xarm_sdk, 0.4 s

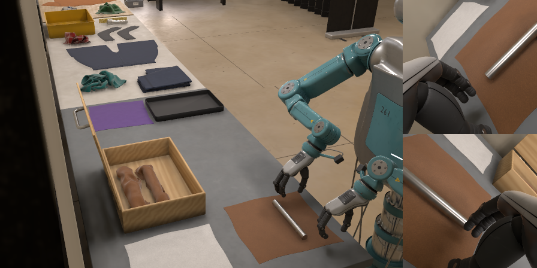R 407 -82 892, 2 0 -100, 100 -3 2, 47, tips 15 16 124, 21 78 125, 4 78 125. L 396 133 902, 1 0 -100, -100 6 -1, 48, tips 15 -16 125, 21 -78 125, 4 -79 126. Base. Camera 1070 892 1736, -30 -82 -48, -94 34 0
right.set_servo_cartesian([407.3, -81.6, 891.7, 178.9, -0.1, 88.3])
right.set_gripper_position(417)
right.move_thumb(15.2, 15.8, 124.1)
right.move_index(21.0, 77.8, 125.0)
right.move_middle(3.6, 77.9, 125.2)
left.set_servo_cartesian([396.1, 132.9, 902.1, -179.4, 0.0, -93.5])
left.set_gripper_position(422)
left.move_thumb(14.5, -15.8, 124.7)
left.move_index(21.1, -78.2, 125.2)
left.move_middle(3.8, -78.8, 125.6)
base.move(0.0, 0.0, 0.0)

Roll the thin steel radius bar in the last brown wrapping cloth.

right.set_servo_cartesian([396.0, -100.5, 887.5, 178.9, -0.1, 87.8])
right.set_gripper_position(416)
right.move_thumb(15.3, 15.5, 124.1)
right.move_index(21.0, 77.1, 125.1)
right.move_middle(3.6, 78.0, 125.2)
left.set_servo_cartesian([395.1, 121.4, 886.6, -179.2, 0.1, -92.5])
left.set_gripper_position(426)
left.move_thumb(14.7, -16.1, 124.7)
left.move_index(21.0, -77.7, 125.2)
base.move(0.0, -0.2, 0.0)
